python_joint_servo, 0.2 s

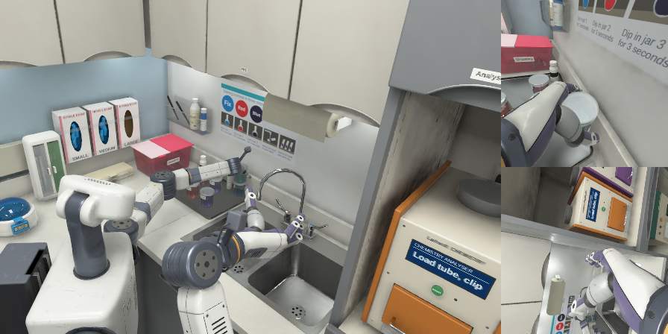R joints 98 36 -21 112 -106 90 -31, 444 -113 1501, 32 94 16, 87 -22 -43, 96, tips 15 -12 123, 21 106 124, 4 106 125, -13 107 122, -28 104 102. L joints 82 76 -79 53 34 -62 127, 531 866 1043, 60 40 -69, 52 -85 -4, 80, tips 15 0 124, 21 -96 125, 4 -93 125, -13 -93 122, -28 -94 107. Torso joints 666. Base. Camera 286 -690 1893, 16 87 -46, 99 -14 8
right.servo_j([1.714, 0.620, -0.371, 1.959, -1.855, 1.565, -0.548])
right.gripper.move(0.096)
right.move_thumb(0.015, -0.012, 0.123)
right.move_index(0.021, 0.106, 0.124)
right.move_middle(0.004, 0.106, 0.125)
right.move_ring(-0.013, 0.107, 0.122)
right.move_little(-0.028, 0.104, 0.102)
left.servo_j([1.435, 1.320, -1.383, 0.921, 0.590, -1.088, 2.218])
left.gripper.move(0.080)
left.move_thumb(0.015, 0.000, 0.124)
left.move_index(0.021, -0.096, 0.125)
left.move_middle(0.004, -0.093, 0.125)
left.move_ring(-0.013, -0.093, 0.122)
left.move_little(-0.028, -0.094, 0.107)
torso.move(0.666)
base.move(0.000, 0.000, 0.000)

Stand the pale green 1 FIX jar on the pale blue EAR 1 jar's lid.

left.servo_j([1.436, 1.319, -1.383, 0.920, 0.591, -1.089, 2.217])
left.gripper.move(0.078)
left.move_thumb(0.015, -0.001, 0.125)
left.move_index(0.021, -0.093, 0.126)
left.move_middle(0.004, -0.094, 0.125)
